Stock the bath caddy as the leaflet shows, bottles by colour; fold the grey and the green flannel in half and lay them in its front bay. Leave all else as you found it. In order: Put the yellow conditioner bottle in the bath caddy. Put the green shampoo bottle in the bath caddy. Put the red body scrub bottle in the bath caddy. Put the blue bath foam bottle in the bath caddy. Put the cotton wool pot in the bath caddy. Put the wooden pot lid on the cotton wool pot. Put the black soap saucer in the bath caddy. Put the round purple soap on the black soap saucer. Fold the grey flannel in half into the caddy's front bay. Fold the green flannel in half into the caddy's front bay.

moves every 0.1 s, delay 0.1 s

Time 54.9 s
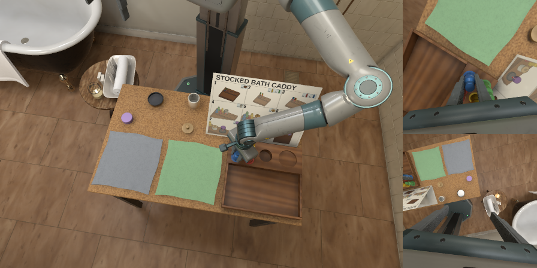C568 R428643411500600500413500549128e357584456 L540753326500600500448500586028e608636337

hold
hold
hold
L500494502
L500486502
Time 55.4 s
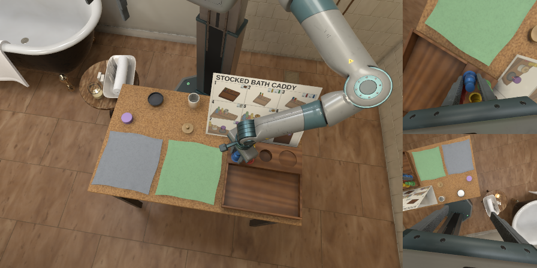C568 R428643411500600500413500549128e357584456 L540753326500600500448500586041e608636337

L500471502
L499453502
L493442508
L482439518501498499500e500477497
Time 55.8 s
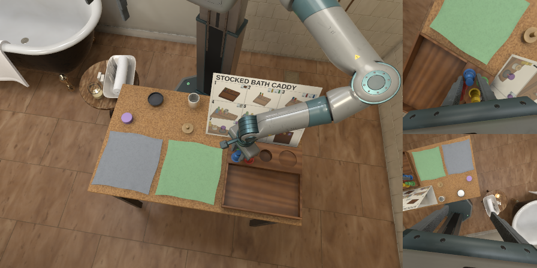C568 R428643411500600500413500549128e357584456 L540744326500600500448500586041e610633338

L468448532501497498507e483482488
L455462545502496497500e460489478
L445476554502496497508
L439488560502496497500
